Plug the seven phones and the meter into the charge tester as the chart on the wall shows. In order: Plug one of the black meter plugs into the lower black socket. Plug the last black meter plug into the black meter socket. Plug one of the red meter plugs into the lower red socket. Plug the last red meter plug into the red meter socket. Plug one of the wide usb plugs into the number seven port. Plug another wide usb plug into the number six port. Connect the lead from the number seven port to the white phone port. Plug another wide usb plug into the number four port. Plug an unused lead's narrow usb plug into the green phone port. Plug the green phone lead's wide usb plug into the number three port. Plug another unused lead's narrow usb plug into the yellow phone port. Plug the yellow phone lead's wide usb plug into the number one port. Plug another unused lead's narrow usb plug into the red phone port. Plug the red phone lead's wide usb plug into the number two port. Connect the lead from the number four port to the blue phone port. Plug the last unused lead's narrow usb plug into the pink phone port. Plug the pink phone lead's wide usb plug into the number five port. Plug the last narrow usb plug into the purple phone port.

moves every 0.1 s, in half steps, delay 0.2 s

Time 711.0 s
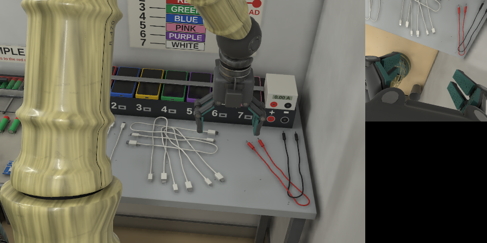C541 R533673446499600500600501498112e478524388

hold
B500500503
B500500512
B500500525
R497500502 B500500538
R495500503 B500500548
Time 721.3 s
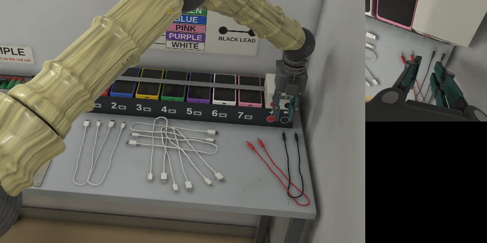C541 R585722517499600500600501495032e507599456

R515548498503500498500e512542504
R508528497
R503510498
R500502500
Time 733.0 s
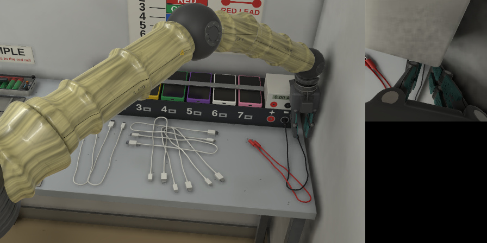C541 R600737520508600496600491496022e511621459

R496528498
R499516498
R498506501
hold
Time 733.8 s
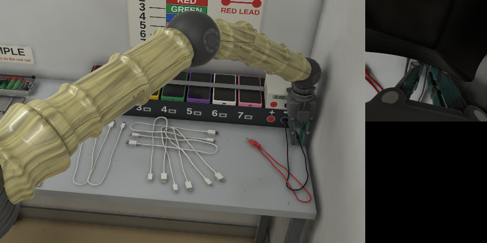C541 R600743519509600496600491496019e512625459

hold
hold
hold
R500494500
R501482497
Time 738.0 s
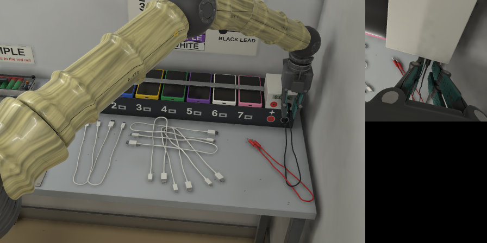C541 R590722525499600497600501491021e508608458

R492476479497492499500e489468502
R483476461496486500500
R473492439493476500500
R469514418490468499500
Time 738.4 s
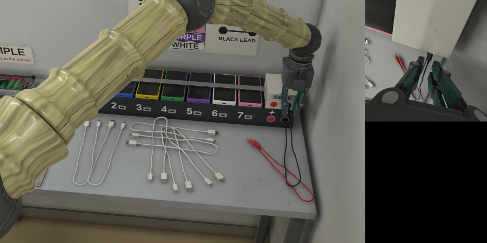C541 R589718521499600496600501497021e506601458

R467534407487464499500
R466548408487464499500
R465558411486464497500
R469558418488468496497e487492506
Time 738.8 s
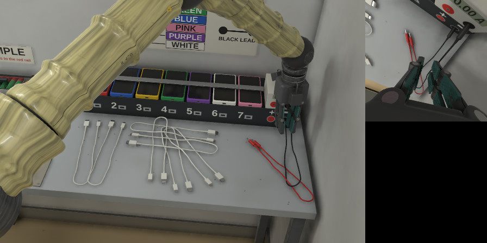C541 R582725502503599489598500522021e504590455

R475554438492476498500e492506510
R483548458494484499500e498514508
R493534478496492498500e503514505
R499520491e505514504
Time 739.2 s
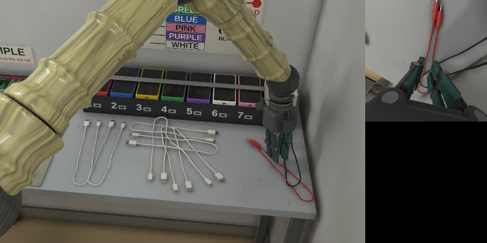C541 R577736488507598484591500540018e503590456

R499516498e504512502
R497520499500498500500e505518504
R493518500500494500500
R486512497500490500500
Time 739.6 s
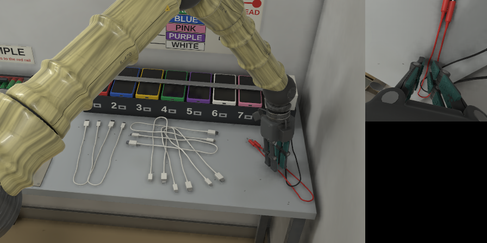C541 R576741487508598483591500542018e504593457

R476504492500480500500
R468498487500472500500
R470494486500474500500
R479488492500480500503
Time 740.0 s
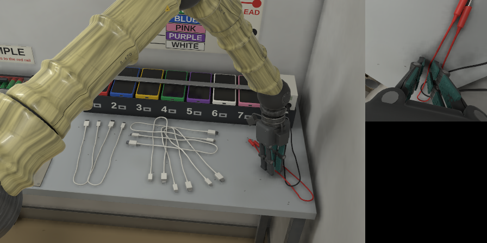C541 R572743485510598484584500554018e503590456

R488480510502488503500
R494474532506498506508
R501470554510504508500
R501476570514506510504
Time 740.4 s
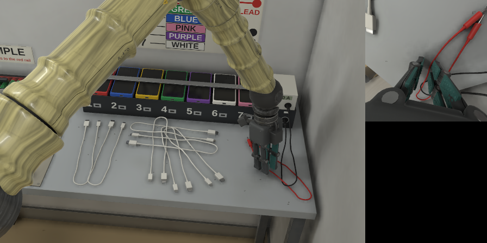C541 R569739488510599488579500562026e503585454

R500486575515508512500
R500496568515508512500e524520490
R501500554513504509500e524522492
R502500537510502505500e518514491
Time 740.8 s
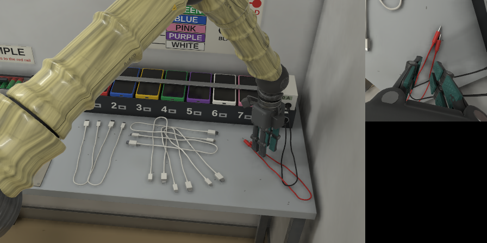C541 R569736503501600497582501557030e508588451

R500500519507502503500e510508494
R497500507503502501503
hold
R498498501
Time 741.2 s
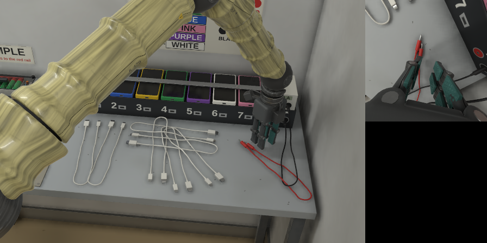C541 R570736508499600501583500556030e510590450

hold
hold
hold
hold
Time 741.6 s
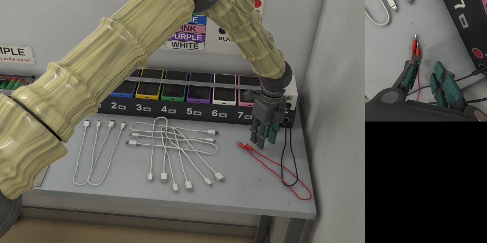C541 R570736508499600502583500556033e510590450

hold
hold
hold
hold
